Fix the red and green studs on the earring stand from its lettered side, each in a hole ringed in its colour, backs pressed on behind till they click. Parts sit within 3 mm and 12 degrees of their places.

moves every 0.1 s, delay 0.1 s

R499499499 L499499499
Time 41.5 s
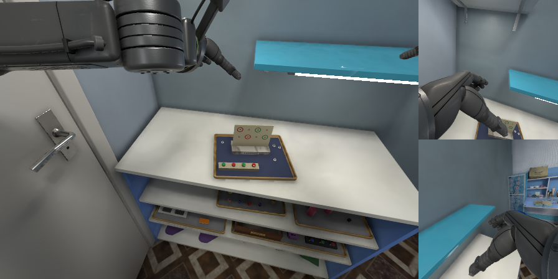C542 R597524333501561579600495502081t513490603i518589604m503590605r489590602l476588586e603496230 L508532346570559540540514410080t513510603i518411604m503410605r489410602l476412586e412517294

Rm500499500
Ri498500500m500484499r500491501l500498501
Ri496500500m500463488r500464495l502480506
Ri496500500m501453468r502446473l505455497
Ri497500500m502465463r502457456l506449473
Rl503468461
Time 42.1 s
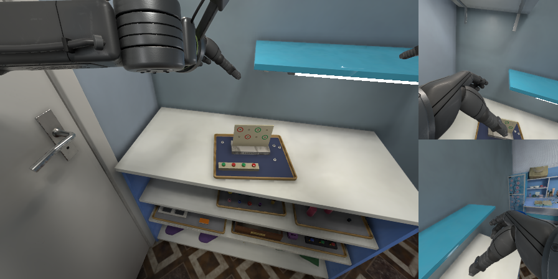C542 R596524333501561579600495502064t513490603i514589604m504545584r490542587l480553589e603496230 L508532346570559540540514409080t513510603i518411604m503410605r489410602l476412586e412517294

Rl502490471
Rm500499494l501500488
Rr500500496l501500495
Rm500500497r500501497 Lm500501500
Rr500501497 Li498500500m500516499r500509501l500502501
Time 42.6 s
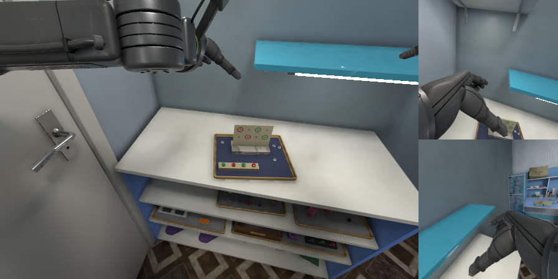C542 R596524333501561579600495502061t513489603i513589604m505536563r491533557l482533552e603496230 L508532346570559540540514409080t513510603i518411604m503411605r489410602l476412586e412517294

Rl500500499 Li497500500m500537488r500536496l502520506
Li496500500m501547468r502554473l505545497
Li497500500m502535463r502544457l506551473
Lr502520462l503532461
Ll502510471
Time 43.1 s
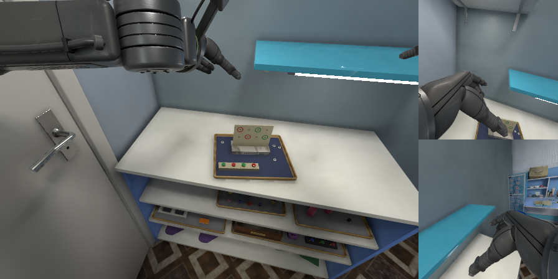C542 R596524333501561579600495502061t513489603i513589604m505536563r491534556l482533550e603496230 L508532346570559540540514409061t513510603i513411604m505462572r491467569l482465573e412517294

Lm500501494l501500488
Lr500499496l501500495
R500502499 L500502499m500500497
R500508499e500509501 L500508499e500509501
R499517499e500518501 L499517499l500500499e500518500
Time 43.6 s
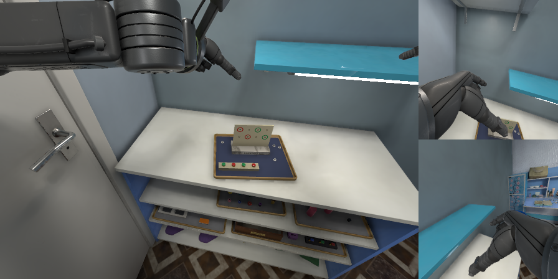C542 R597525333501561579600495502061t513489603i513589604m505536563r491534556l482533550e603496230 L508533346570559540540514409060t513511603i513411604m505464563r492466556l482467551e412517295

R499525499e500525501 L499525499e500526500
R499530499e500527501 L499530499e500529501
R499531498e501527501 L499531499e500530502
R499527498e500526501 L499528498e500527501
R500525499e500525501 L500525498e500526501
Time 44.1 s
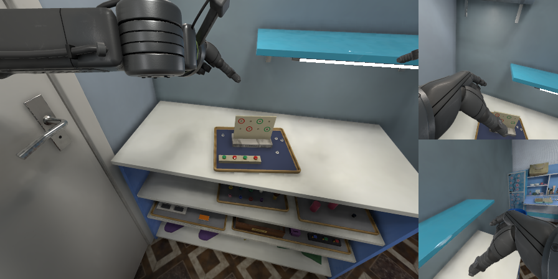C540 R595528329502561579600496501061t513489603i513589604m505536563r491534556l482533550e602497226 L506536342570559540540514409060t513511603i513411604m505464563r491466556l482467550e411519292

R500523499e500525501 L500524498e501525500
R499522499e499525501 L500523499e501525500
R499518499e498524500 L499519499e501523499
R499511499e499516500 L499511499e500515499
L499503499
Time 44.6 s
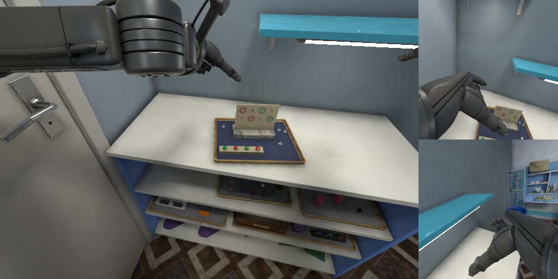C541 R597523332502561579600495501061t513489603i513589604m505536563r491534556l482533550e604494228 L509532345571559540540514409060t513511603i513411604m505464563r491466556l482467550e413516295

hold
hold
hold
Rt500502500i500499500 Lt500498500i500501500
Rt500507501i500494501 Lt500493501i500507501
Rt500510499i500489496 Lt500490499i499511496
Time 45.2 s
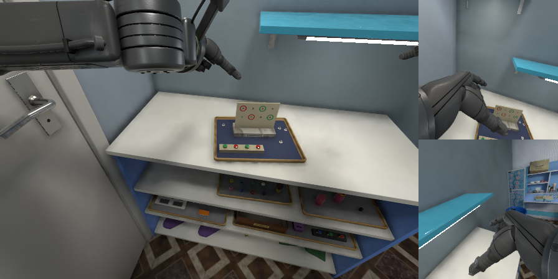C541 R598523336502561579600495501059t513491604i513588604m505536563r491534556l482533550e604495233 L510532350571559540539514409058t513509604i513412604m505464563r491466556l482467550e414517299

Rt500512494i500485489 Lt500488494i500515489
Rt500513487i500487487 Lt500487487i500513487
Rt500510488i500490491 Lt500490488i501510491
Rt500510492i501490497 Lt500490492i501510497
Rt500509497i501490499 Lt501491497
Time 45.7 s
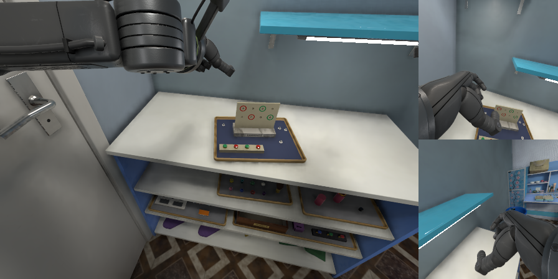C541 R598523336502561579600495501030t513509592i513567592m505536563r491534556l482533550e604495233 L509532350571559540539514409029t513491592i513433592m505464563r491466556l482467550e414517299

Rt501511499i501488500 Lt500493499i500505500
R499499498t501510500i500495500 L499499498i500504500
R499498497i501495500 Lt500499500
Rt501505500
Rt500498500i501496499 Lt500498500
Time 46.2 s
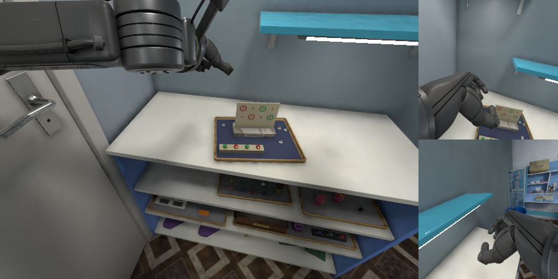C541 R598523336502561579600495501010t514523591i515555592m505536563r491534556l482533550e604495233 L509532350571559540539514409017t513483591i514441592m505464563r491466556l482467550e414516299

Rt500504497i502489495m500500498r500500498l500500498 Lt500499500i500503499
Rt500501500i499500500m500501500r500499500l500500499 Lt500494498i501507497m500500498r500500498l500500498
Rt500504498i500497499m500500499r500500499 Lt500499500i500501500m500499500r500500499l500500499
R500500499501501501500t500500501i499505502m500500501r500500501l500500501 Lt501499500i500498501r500500501l500500501
R504505498503503507500 Lm500500501r500500501l500500501
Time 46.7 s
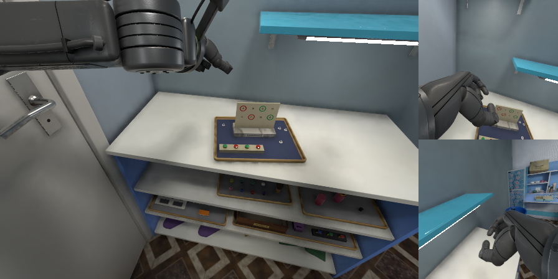C541 R598523336502561579600496501004t514526589i515550590m505537562r491534555l482533549e604495232 L509531350571559540539514409012t514479590i515445591m505463562r492466555l482467549e414516299

R511513496506507517500
R520525494510512530500e523523494
R526538492513518543500e531534492
R526552490515524556500e538547492
R520565490515530566500e541559493
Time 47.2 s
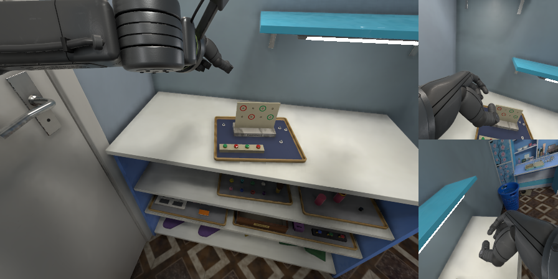C541 R605533334493549587592537486006t514526590i515553591m505536562r491534555l482533550e612503231 L509531350571559539539514409014t514479590i515443592m505464562r492466556l482467550e414516299

R509576490512536573500
R493584492506540578500
R475586493499541581500
R456582494491540580500e520587511
R439572494484536577500e511585517
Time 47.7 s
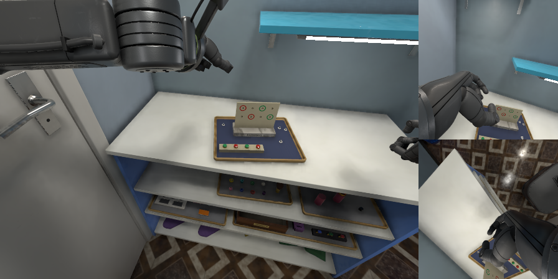C541 R604568331503532595486594468006t514526590i515553591m505536562r491534555l482533550e629535229 L509531350571559539539514409014t514479590i515443592m505464562r492466556l482467550e413516299

R428560492478531571500e501580519
R425544491475524562500e494573521
R429530491474518552500e490562521
R440518492477512540500e489548519
R456509493483507528500
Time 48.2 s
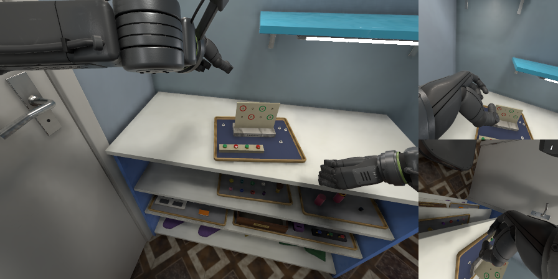C541 R573592328493564576406522473006t514526590i515553591m505536562r491534555l482533550e630569237 L509531350571559540539514409014t514479590i515443592m505464562r492466556l482467550e413516299

R474504495490503516500
hold
R497500498499500502500
hold
hold
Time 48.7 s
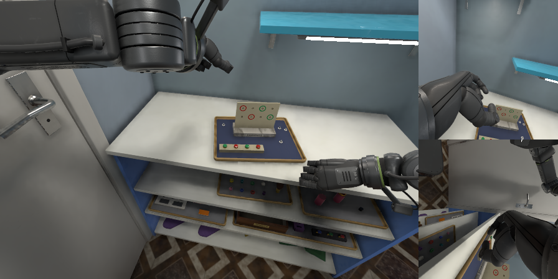C541 R564594326483571568403500475006t514526590i515553591m505536562r491534555l482533550e627578241 L509531350571559540539514409014t514479590i515443592m505464562r492466556l482467550e413516299

hold
L499499499501501501500
L501498499503502502500
L503497498506505505500
L506496498510508509500
L508494498515511513500
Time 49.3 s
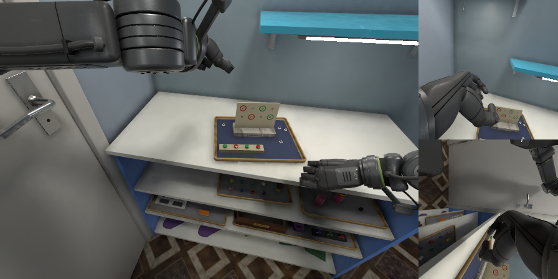C541 R564594326483571569403500475006t514526590i515553591m505536562r491534555l482533550e627578240 L510531349570560540535520408014t514479590i515443592m505464562r492466556l482467550e414516299

L511492497519514516500e502503503
L514491496524516520500e502504504
R499499500 L516490494529518524500e503504505
L517489492534519528500e503503504
L519488490540520532500e503503504
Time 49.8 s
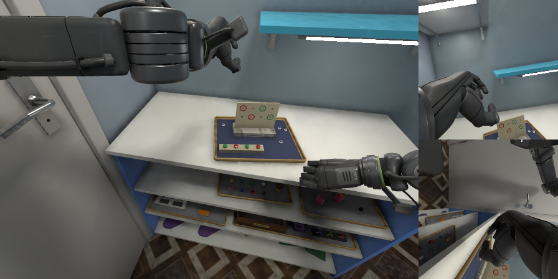C541 R564594326483571569403500475006t514526590i515553591m505536562r491534555l482533550e627578241 L516527348560565546502557418014t514479590i515443592m505464562r492466556l482467550e415517300

L520488488545520535500e504504504
L522488485551520538500e504504505
L522488482557519540500e504505505
L523489478563518541500e505505506
L523490474569516542500e505505506
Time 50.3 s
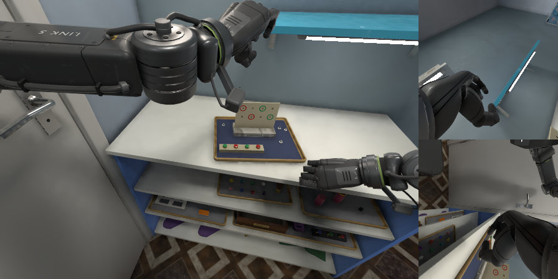C541 R564594326483571569403500475006t514526590i515553591m505536562r491534555l482533550e627578241 L526522343544548576441579484014t514479590i515443592m505464562r492466556l482467550e417518302

L523491469575514541500e505505506
L523493464580513539500e506506506
L523496458585512537500e506507507
L522501453590512534500e506507507
L520507448594512530500e506507507
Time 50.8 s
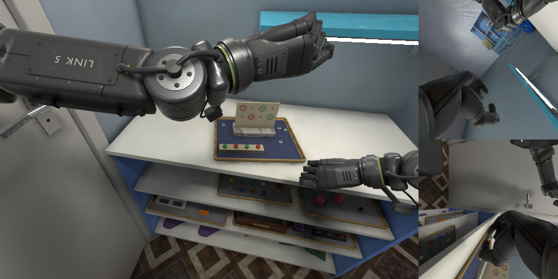C541 R564594326483571569403500475006t514526590i515553591m505536562r491534555l482533550e627578241 L537516328554471579417496555014t514479590i515443592m505464562r492466556l482467550e419519304

L517515444597513525500e506507507
L514524442599514521500e507507507
L510533443600516517500e507507506
L505542447600518513500
L500550454599521510500
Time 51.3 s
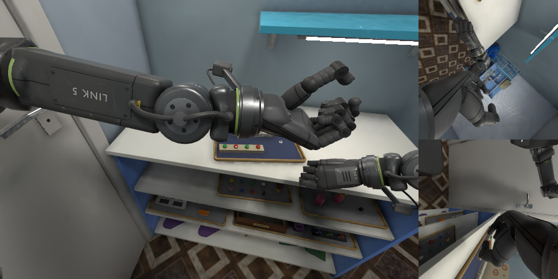C541 R564594326483571569403500475006t514526590i515553591m505536562r491534555l482533550e627578241 L545525300580443480440420490014t514479590i515443592m505464562r492466556l482467550e422521307

L496556462597523508500e506510508
L492559473595525507500e506508507
L489560484592527506500e507505505
L488558495588528506500e507508506
L487553505583529506500e507507505
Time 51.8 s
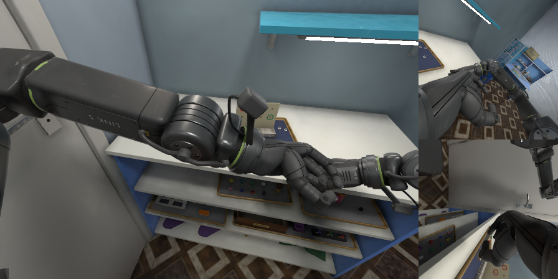C541 R564594326483571569403500475006t514526590i515553591m505536562r491534555l482533550e627578241 L542554286560537429428486432014t515479590i515443592m505464562r492466556l482467550e425523309

L488546514579528506500e506506505
L489538521574527506500e506502503
L490530525569525507500e506502503
L492522527563523508500e505502503
L493514527557521508500e504504503
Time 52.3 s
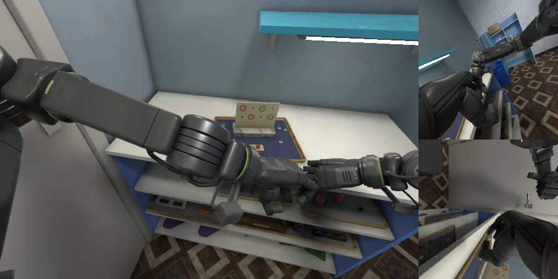C541 R564594326483571569403500475006t514526590i515553591m505536562r491534555l482533550e627578241 L536574296535594495407534485014t515479590i515443592m505464562r492466556l482467550e427526311

L495508526551519508500e504502502
L496503524545516507500e504501501
L497500521539513506500e504501501
L498498517532510506500e503502502
L499497512525508505500e503502502
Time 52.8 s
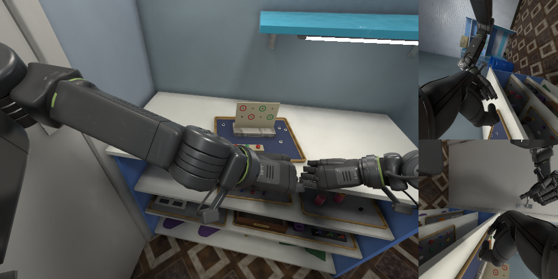C541 R564594326483571569403500475006t514526590i515553591m505536562r491534555l482533550e627578241 L535577309531579553406517530014t515479590i515443592m505464562r492466556l482467550e429527312

L499497508519506503500
L499498505512504502500
hold
hold
hold
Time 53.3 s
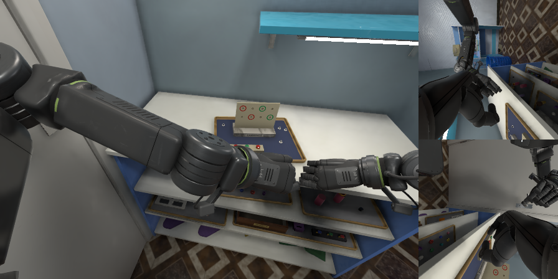C541 R564594326483571569403500475006t514526590i515553591m505536562r491534555l482533550e627578241 L535576313532567567408504540014t515479590i515443592m505464562r492466556l482467550e430528312

hold
L499499499 B500497504
B501489512
B502480521
B504471530
B505462539
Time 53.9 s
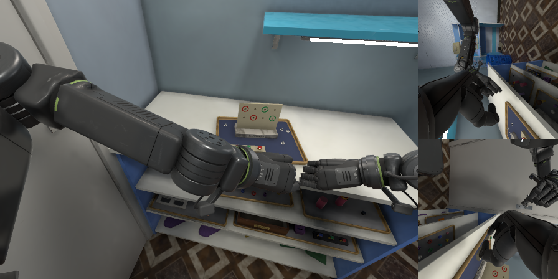C541 R565594327482571568403501474006t514526590i515553591m505536562r491534555l482533550e629578242 L535576314532567567408505539014t515479590i515443592m505464562r492466556l482467550e431527312

R501500499 B506455547
B507449554
B508444560
B509440564
B510438567
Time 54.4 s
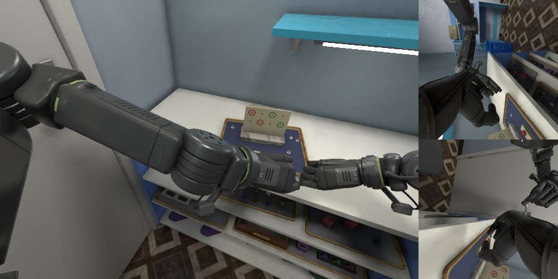C542 R564594324481571568404500472006t514526590i515553591m505536562r491534555l482533550e629578240 L535576310530567568407505537014t515479590i515443592m505464562r492466556l482467550e430528306

B510436569
B510435570
B510435569
B509438566
B509441563
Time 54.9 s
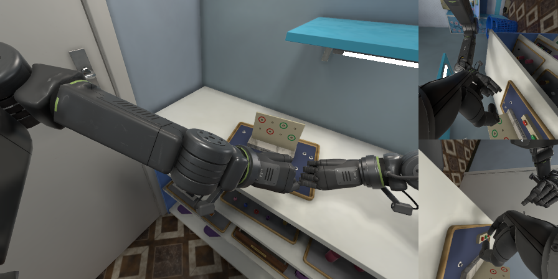C541 R564595325480571568404500472006t514526590i515553591m505536562r491534555l482533550e630578242 L535577312530567568407504537014t515479590i515443592m505464562r492466556l482467550e431528307

B508446558
B507452552
B505459544
B504466536
B503474528
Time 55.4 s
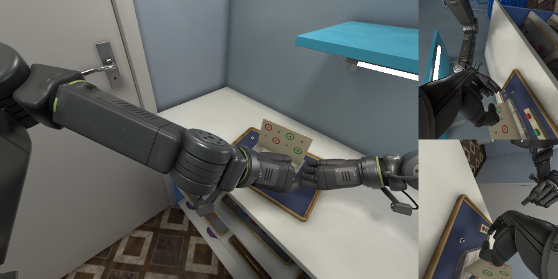C541 R565596322482571568403500474006t514526590i515553591m505536562r491534555l482533550e628580237 L535578309531567567408504538014t515479590i515443592m505464562r492466556l482467550e430529306

B502482519
B501491509
hold
hold
hold
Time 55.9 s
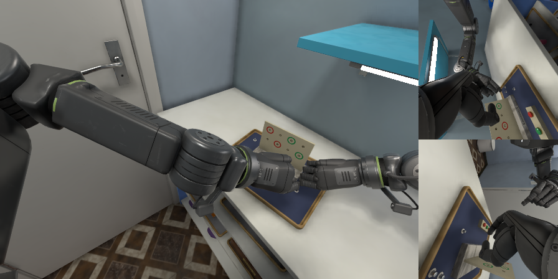C541 R559594322483571569403500476006t514526590i515553591m505536562r491534555l482533550e622578236 L530576310532567567409504540014t515479590i515443592m505464562r492466556l482467550e424528309

hold
L500505506499497500500e502500501
L499512514499495499500e503502501
L497521525498491499500
L497527533497488499500
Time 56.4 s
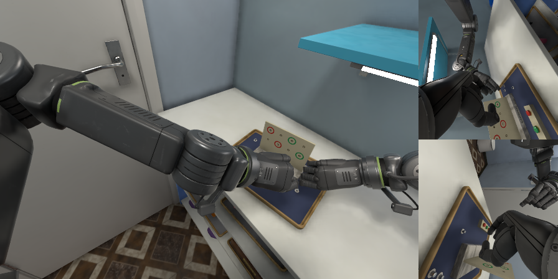C541 R561597322482571569403500475006t514526590i515553591m505536562r491534555l482533550e624580236 L532580311530568567407505537014t515479590i515443592m505464562r492466556l482467550e427530308

L497531538496485500500
L497533540496484501500
L498532540496484501500
L498531539497484502500
L498526533497486502500
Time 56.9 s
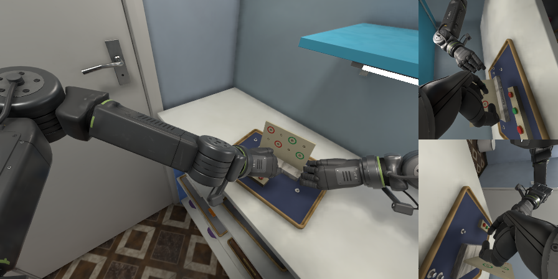C541 R561597322482571569403500475006t514526590i515553591m505536562r491534555l482533550e624580236 L530594328515572568401506516014t515479590i515443592m505464562r492466556l482467550e430540311

L498520525498489502500
L499510514
L499504505500497500500
hold
hold
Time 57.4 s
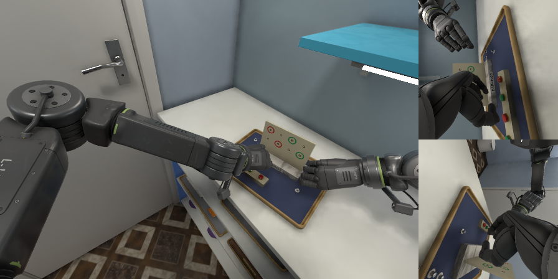C541 R560594322483571569403500476006t514526590i515553591m505536562r491534555l482533550e622578236 L529600339504574567400504502014t515479590i515443592m505464562r492466556l482467550e433543315

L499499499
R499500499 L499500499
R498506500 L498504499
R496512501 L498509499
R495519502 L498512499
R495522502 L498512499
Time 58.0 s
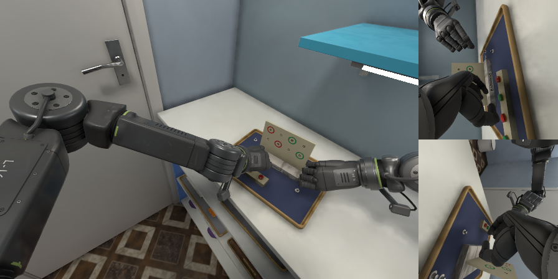C541 R561599322482571569403500475006t514526590i515553591m505536562r491534555l482533550e624581236 L529604338503574567400504500014t515479590i515443592m505464562r492466556l482467550e434547313

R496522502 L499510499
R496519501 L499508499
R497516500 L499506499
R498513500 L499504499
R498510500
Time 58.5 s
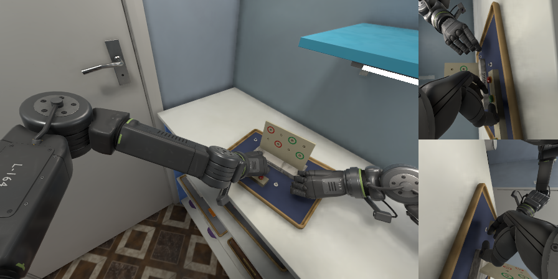C541 R559608323482571568403500475006t514526590i515553591m505536562r491534555l482533550e622586236 L529608338503574567400504500014t515479590i515443592m505464562r492466556l482467550e434551314

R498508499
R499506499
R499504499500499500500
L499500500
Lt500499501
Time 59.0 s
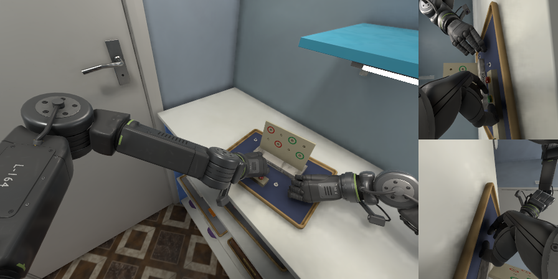C541 R559612323482571568403500475006t514526590i515553591m505536562r491534555l482533550e622587236 L529609338503574567400504500014t514479590i515443592m505464562r492466556l482467550e434551314

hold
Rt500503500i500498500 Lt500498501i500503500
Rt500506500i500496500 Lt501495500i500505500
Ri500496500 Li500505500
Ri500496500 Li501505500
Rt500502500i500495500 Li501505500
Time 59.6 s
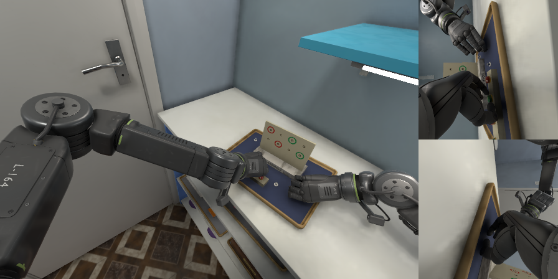C541 R559612323482571568403500474000t514530590i515550591m505536562r491534555l482533550e622587236 L529609339503574567400504500008t514476590i515447592m505464562r492466556l482467550e434551314

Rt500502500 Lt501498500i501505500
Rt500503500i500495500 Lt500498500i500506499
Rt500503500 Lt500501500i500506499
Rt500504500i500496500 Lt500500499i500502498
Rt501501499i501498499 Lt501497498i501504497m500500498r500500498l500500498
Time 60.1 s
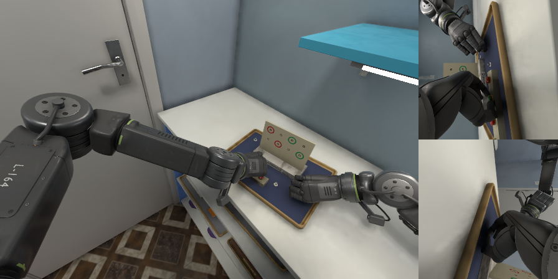C541 R559612323482571568403500474000t514534591i516545592m505536562r491534555l482533550e622587236 L529609338504574567400504500004t514474591i515451593m505464562r492466556l482467550e434551314

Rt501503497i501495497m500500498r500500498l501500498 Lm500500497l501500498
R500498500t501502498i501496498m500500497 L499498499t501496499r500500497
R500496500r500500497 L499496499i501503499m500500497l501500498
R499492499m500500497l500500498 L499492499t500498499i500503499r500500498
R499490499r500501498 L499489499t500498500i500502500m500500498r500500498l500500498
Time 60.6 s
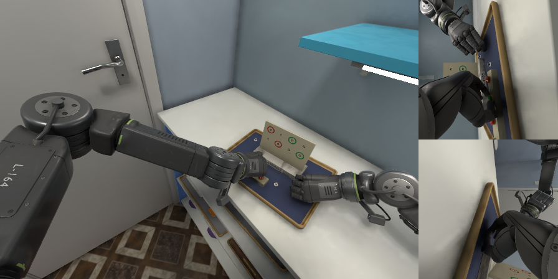C541 R559612323482571568403500474000t515534590i516543592m505536560r492534553l482533548e622587236 L529608338503574567400504500004t515474590i516451591m505464559r492466553l482467548e434551313

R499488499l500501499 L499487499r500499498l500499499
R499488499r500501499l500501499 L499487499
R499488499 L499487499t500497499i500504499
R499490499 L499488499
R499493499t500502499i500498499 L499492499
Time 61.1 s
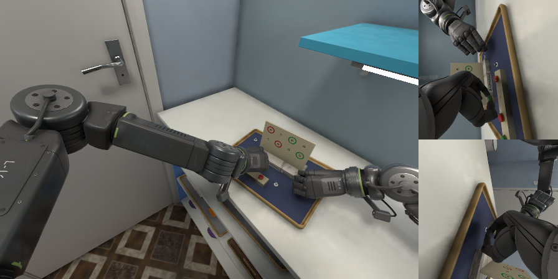C541 R559607323482571568403500474000t515534590i516543592m505536558r492535551l482534546e622585237 L529603338504574567400504500004t514474591i515451592m505464557r492466551l482466546e433547313

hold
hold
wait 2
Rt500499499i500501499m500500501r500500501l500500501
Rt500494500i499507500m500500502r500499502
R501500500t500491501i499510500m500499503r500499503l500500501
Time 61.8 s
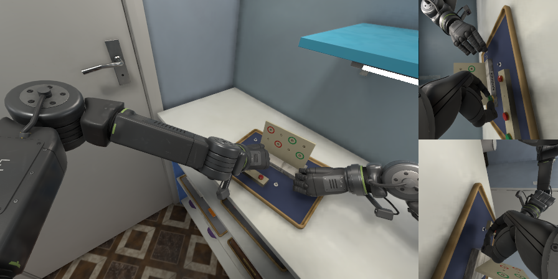C541 R559605323482571568403500474000t514533590i516544591m505536558r492535552l482534547e622585237 L529602338503574567400504500004t514474590i515452593m505464557r492465551l482466546e433545313

R509499503500500499500t500492501m500499503l500500501
R520499508500500498500i499505500m500500502r500500502l500500501
R533499515501500497500t500499500m500501502l500500501
R541499520501500496500r500500501l501499502
R535499523501500496500
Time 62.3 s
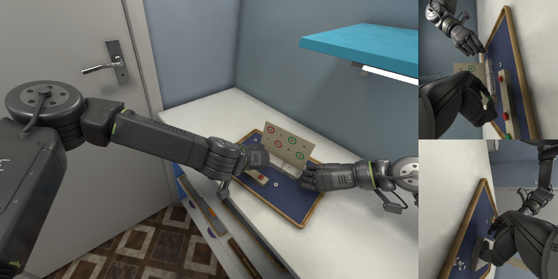C541 R567605327483571569403502474007t514525591i515554592m505536562r492534555l482534548e623584238 L529602338504574567400504500004t514474590i515452593m505464557r492465551l482466546e433545313

R523499523501501496500
R511499516501501497500l500500501
hold
R500499501
hold
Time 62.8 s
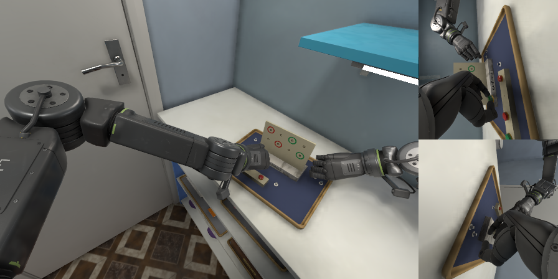C541 R575603335487571570403506475007t514525591i515554592m505536562r492534555l482533550e619583242 L528599339504574567400504501004t514474590i515452593m505464557r492465551l482466546e432543314

hold
R499505499 L500499500497497499500
R499509499 L501498500493494497500
R500512499 L503496499489491495500
R500511500 L504496498486488494500
R499510499 L504496498484486494500
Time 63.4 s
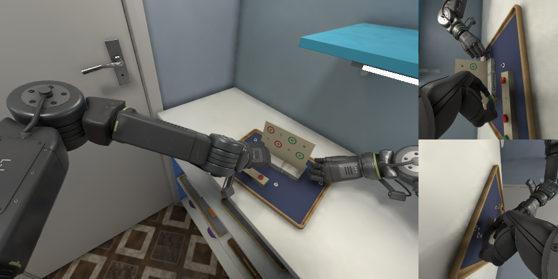C541 R575606335487571570403507476007t514525591i515554592m505536562r492534555l482533550e619584242 L529599339502580560401508493004t514474590i515452593m505464557r492465551l482466546e433543315

R499508499 L504496499483486493500
R499506499 L503496499483486493500
R499504499t500502500i500498500 L503496499483486493500
R499502499t500504500i500496500 L503496499483486494500
Ri500496500 L503496499483486494500
